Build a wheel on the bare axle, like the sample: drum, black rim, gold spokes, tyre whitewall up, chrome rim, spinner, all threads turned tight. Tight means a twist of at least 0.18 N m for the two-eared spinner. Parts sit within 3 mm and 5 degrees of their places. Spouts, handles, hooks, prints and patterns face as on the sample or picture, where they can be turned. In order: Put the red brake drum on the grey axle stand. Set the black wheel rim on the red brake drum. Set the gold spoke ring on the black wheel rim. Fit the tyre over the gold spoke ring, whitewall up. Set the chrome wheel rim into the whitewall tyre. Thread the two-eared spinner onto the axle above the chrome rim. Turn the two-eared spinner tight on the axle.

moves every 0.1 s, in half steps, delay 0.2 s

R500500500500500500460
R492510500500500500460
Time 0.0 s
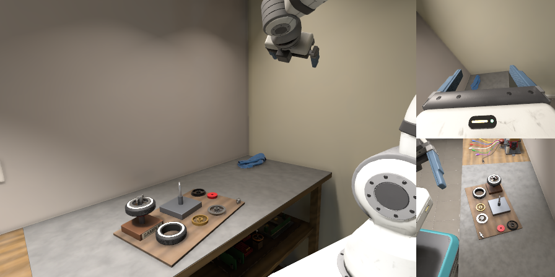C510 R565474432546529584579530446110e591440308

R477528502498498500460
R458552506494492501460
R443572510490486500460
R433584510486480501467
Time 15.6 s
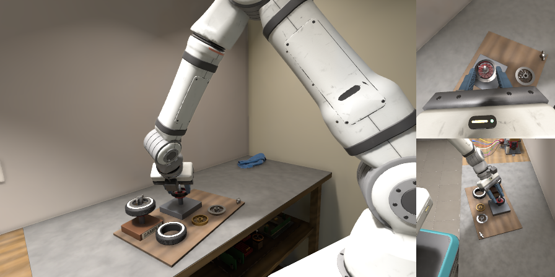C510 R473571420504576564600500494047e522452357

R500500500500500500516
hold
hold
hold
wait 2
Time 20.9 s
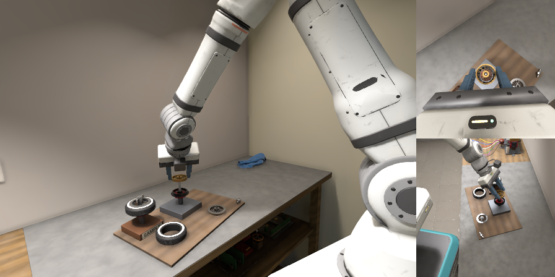C510 R472561422488580558598500520047e534445355

hold
R500504500
R500510500
R500516500
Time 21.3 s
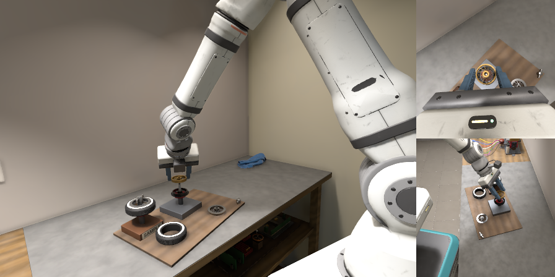C510 R472561422488580558598500520047e534445355

R500518500
R502522500
R502526500
R500524500
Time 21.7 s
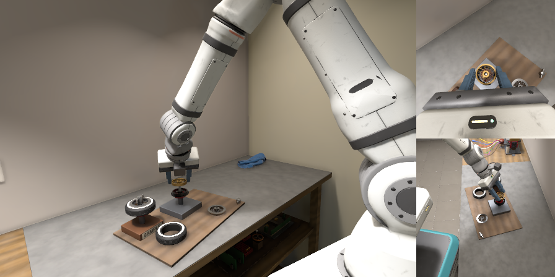C510 R472565422488580558598500520047e532447357

R500520500
R500514500
R500512500
hold
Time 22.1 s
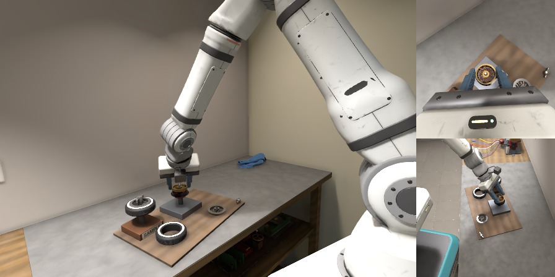C510 R472569422488580558598500520047e529448358

hold
hold
R500500500500500500540
R500500500500500500540
R500500500500500500540
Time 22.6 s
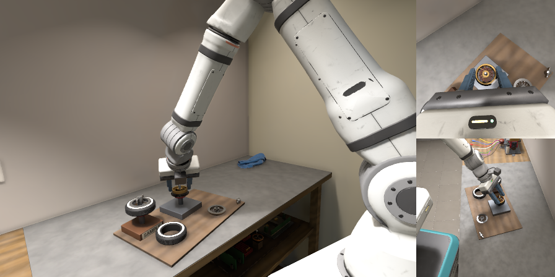C510 R472570422488580558598500520050e529449359

R500498500500500500537
hold
hold
hold
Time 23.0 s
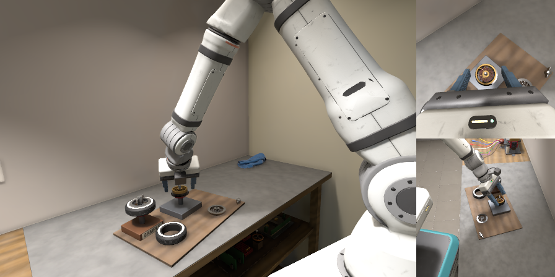C510 R472570422488580558598500520085e529449359

hold
R500494490500498500500
R499482471500496500500
R498468447500492500500
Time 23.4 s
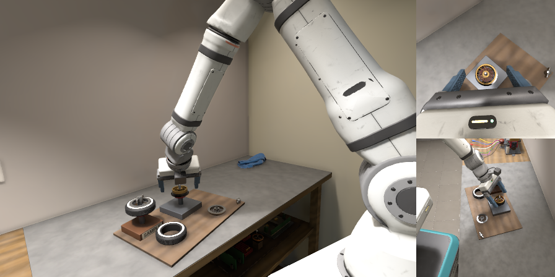C510 R472569422488580558598500520095e529448358

R496458424500488500500
R495460406500484500500
R495470395500480500500
R496494400500478500500
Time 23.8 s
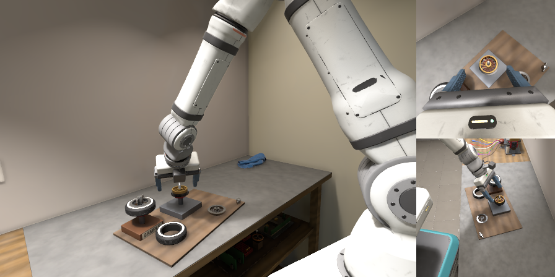C510 R471563410484580557596500526095e536443349

R496522412500480500500
R494550432500482500500
R496572455500484500500
R499574475500488500500
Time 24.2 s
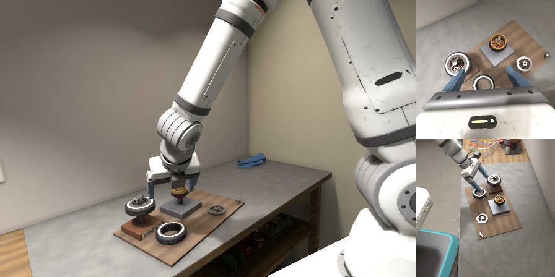C510 R470563391476580555592500540095e537442343

R500560490500492500500
R498536498500494500500
hold
hold
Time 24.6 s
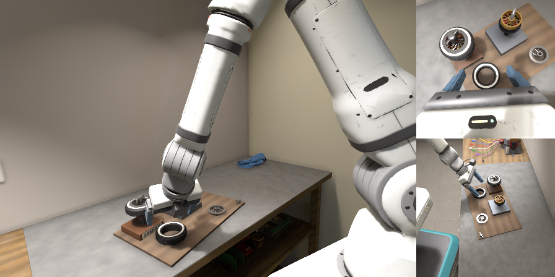C510 R470577386472580554588500547095e527447344

hold
hold
R500518498
R500534498
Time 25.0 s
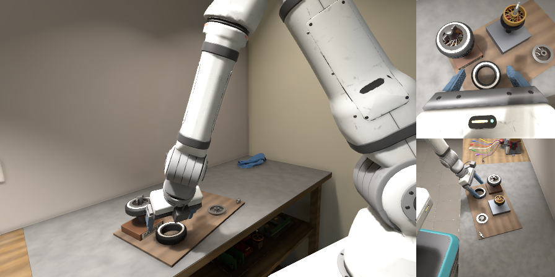C510 R470578386472580553588500547095e527447344

R498540498
R498530500
R500518500
hold
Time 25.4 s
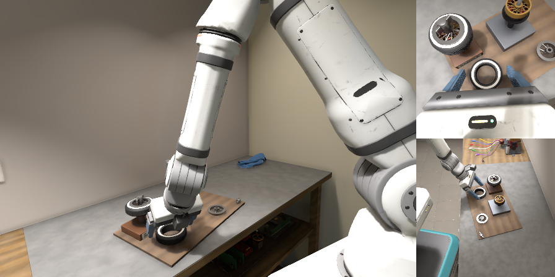C510 R470584386472580553588500547095e520451346

hold
hold
R500500500498500500477
hold
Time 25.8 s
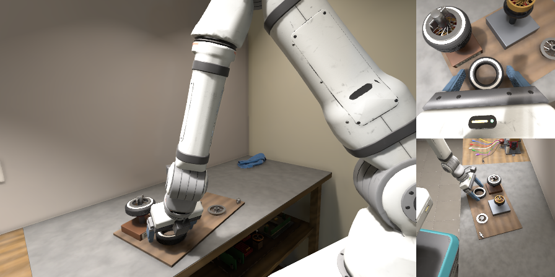C510 R470585386472580553588500547095e519451346

hold
hold
hold
hold
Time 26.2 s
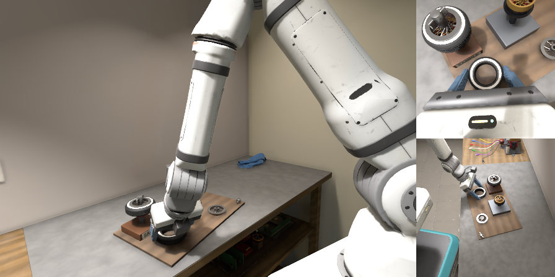C510 R470585386472580552588500547079e520451346

hold
R500500500502500500490
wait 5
R500476500
R502450500
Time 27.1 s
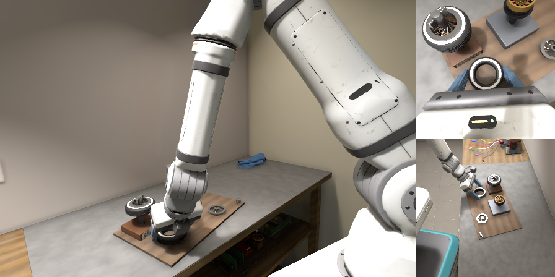C510 R470585386472580553588500547078e519451346

R502418502500502502500
R501400506500504500500
R501388516500510500500
R502392531500514500500
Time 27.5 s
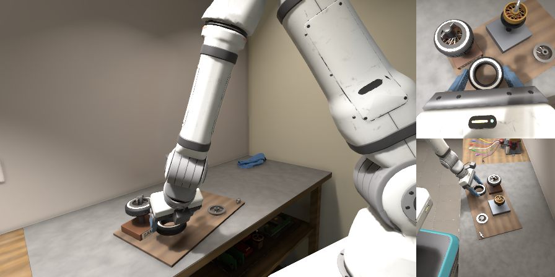C510 R470574386472580553588500547078e533444343

R502414553498516500500
R504440576498516500500
R504474596500518500500
R506502607502520500500
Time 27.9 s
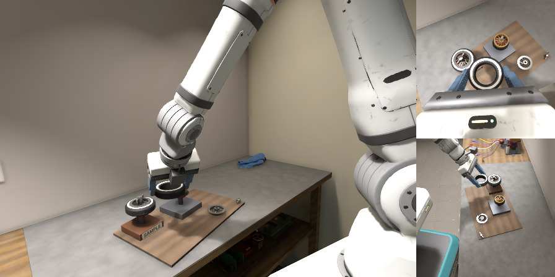C510 R470554394477580555592501538078e546439342

R505524603502518498500
R506534589502514498500
R504536564502510500500
R502532541
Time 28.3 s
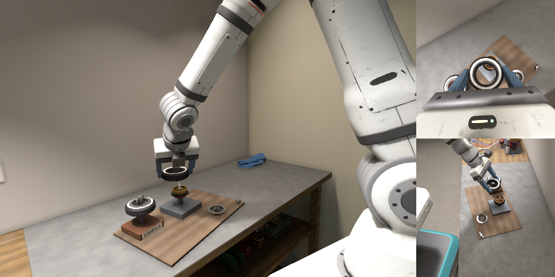C510 R472556417485580558597500525078e539442351

R501518518500502500500
hold
hold
hold
